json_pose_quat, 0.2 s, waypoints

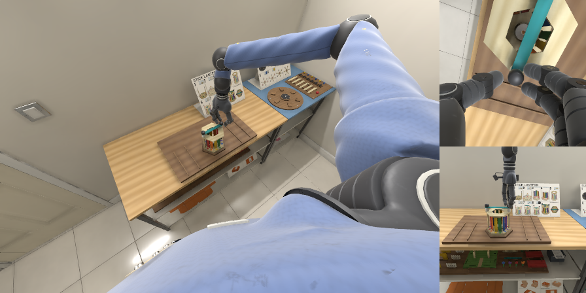R 728 -260 213, 0 0 -100, 85 52 0, 27, tips 0 -25 176, 15 24 177, -15 24 178. Base. Head -20 55. Camera 125 -31 888, 53 -19 -82, -34 -94 0
{"arm": {"position": [0.728, -0.260, 0.213], "rotation": [0.002, 0.489, 0.872, 0.001], "gripper": 0.027, "thumb": [0.000, -0.025, 0.176], "index": [0.015, 0.024, 0.177], "middle": [-0.015, 0.024, 0.178]}, "base": [0.000, 0.000, 0.000], "head": [-0.346, 0.962]}

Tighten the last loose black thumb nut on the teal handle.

{"arm": {"position": [0.730, -0.261, 0.214], "rotation": [0.001, 0.303, 0.953, 0.000], "gripper": 0.026, "index": [0.015, 0.024, 0.178]}, "head": [-0.344, 0.961]}
